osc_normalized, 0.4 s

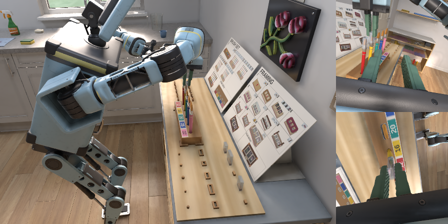R 477 11 1050, -11 -7 -99, -99 1 11, 12. L 356 195 1066, 25 -97 4, -97 -25 1, 36. Base. Camera 318 -989 1559, 6 83 -55, 100 -9 -2

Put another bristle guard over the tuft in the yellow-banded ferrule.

[-0.031, -0.012, -0.040, 0.093, -0.156, -0.006, 1.00, 0.000, 0.000, 0.000, 0.000, 0.000, 0.000, 0.35, 0.000, 0.000, 0.000]
